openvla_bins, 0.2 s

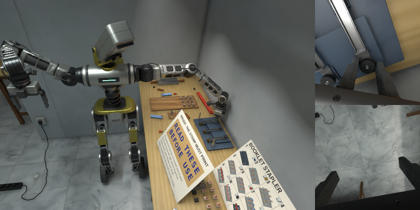R -584 4 903, -3 78 63, 99 -7 14, 110. L 435 109 1423, -4 78 62, 46 -54 70, 31. Base. Camera 1009, 4 -78 -63

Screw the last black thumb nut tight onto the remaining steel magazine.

128 128 128 128 128 128 255 128 128 128 128 126 127 93 128 128 128
